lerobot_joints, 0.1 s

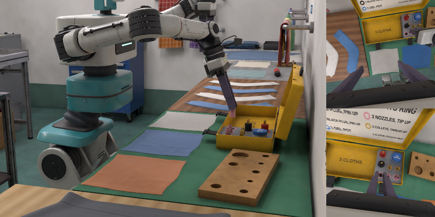R joints 105 22 -102 94 -96 76 -107, 546 -68 922, 34 0 -94, 1 -100 0, 17. L joints 113 35 -79 97 -67 111 -112, 412 155 1092, 0 0 -100, 0 -100 0, 128. Torso joints 303. Base. Camera 740 -1544 1265, -28 93 -23, 96 28 -1
{"right_j1.pos": 105.0, "right_j2.pos": 22.3, "right_j3.pos": -102.5, "right_j4.pos": 94.3, "right_j5.pos": -96.0, "right_j6.pos": 76.1, "right_j7.pos": -107.1, "right_grip.pos": 13, "left_j1.pos": 113.0, "left_j2.pos": 35.4, "left_j3.pos": -78.6, "left_j4.pos": 97.0, "left_j5.pos": -66.9, "left_j6.pos": 111.3, "left_j7.pos": -112.0, "left_grip.pos": 100, "t1.pos": 302.9, "forward.pos": 0.0, "left.pos": 0.0, "turn_left.pos": 0.0}

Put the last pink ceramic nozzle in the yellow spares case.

{"right_j1.pos": 103.6, "right_j2.pos": 21.7, "right_j3.pos": -103.2, "right_j4.pos": 94.8, "right_j5.pos": -97.5, "right_j6.pos": 74.9, "right_j7.pos": -105.6, "right_grip.pos": 9, "left_j1.pos": 113.0, "left_j2.pos": 35.4, "left_j3.pos": -78.5, "left_j4.pos": 97.0, "left_j5.pos": -66.9, "left_j6.pos": 111.3, "left_j7.pos": -112.0, "left_grip.pos": 100, "t1.pos": 302.9, "forward.pos": 0.1, "left.pos": -0.1, "turn_left.pos": 0.0}
